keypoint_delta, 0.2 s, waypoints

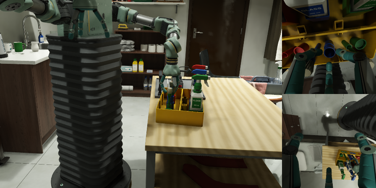R -213 88 1004, 0 100 0, 51 0 86, 142, tips 0 -82 147, 71 41 147, -71 41 147. L 168 408 1284, 1 100 -2, 20 -2 -98, 41, tips 0 29 146, 24 -15 147, -26 -14 146. Base. Camera 525, 0 31 95, 100 -1 0

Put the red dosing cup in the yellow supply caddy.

R500500501500499499500500499 L505434507502500492499501507t500504500i505497500m497498500 B499500500
